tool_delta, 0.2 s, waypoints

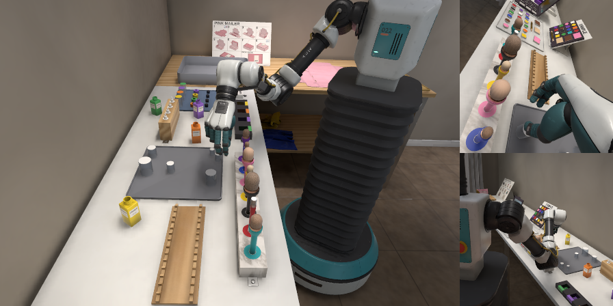R 2 463 698, 4 100 -6, -29 -5 -96, 33, tips 15 22 125, 24 71 126, 6 71 126, -10 40 66, -22 39 60. Base. Camera 620, 2 57 82, 100 -3 0

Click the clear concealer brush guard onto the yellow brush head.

R474453519502499494499t500500500i500500500m500500500r500500500l501500499 B500500500
